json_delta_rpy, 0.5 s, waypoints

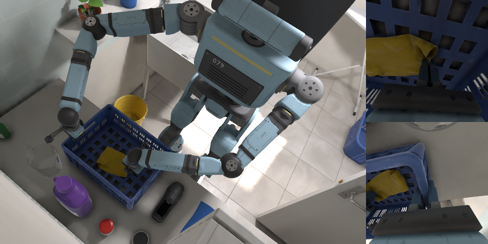R 659 -411 1007, 0 0 -100, 0 -100 0, 10. L 584 -135 903, 0 -8 -100, 0 100 -8, 3. Camera 935 116 2107, -52 -15 -84, -56 80 20

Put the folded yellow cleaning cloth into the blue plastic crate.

{"right": {"position": {"x": 0.0, "y": 0.2, "z": 0.5}, "rotation": {"roll": -0.2, "pitch": -0.2, "yaw": 0.4}, "grip": 0.00}, "left": {"position": {"x": 0.2, "y": 21.5, "z": -15.1}, "rotation": {"roll": 0.2, "pitch": 0.0, "yaw": 0.0}, "grip": 0.00}}
